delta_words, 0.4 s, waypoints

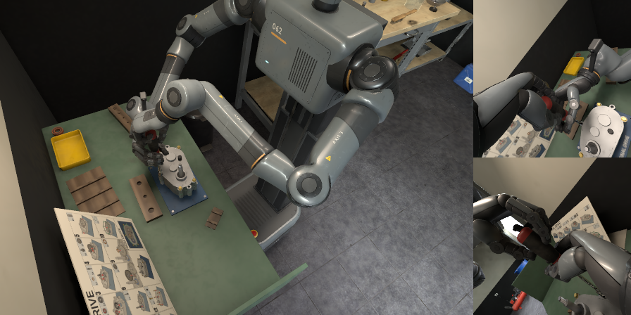R -155 722 498, 84 1 -55, -55 0 -84, 4, tips 17 36 124, 24 57 124, 6 57 125, -14 57 121. L -177 667 513, 1 100 0, 100 -1 -1, 25, tips 17 -25 123, 25 -67 125, 6 -68 124, -13 -40 67. Base. Camera 1807, 8 82 57, 99 -10 0

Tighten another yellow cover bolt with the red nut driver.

R near 1 tipaway 0 close 1t500501500i500500500m500500500r500500500 L near 2 tipaway 1 cw 49 close 20t501488497i500507498m500508498r500500497 B500500500
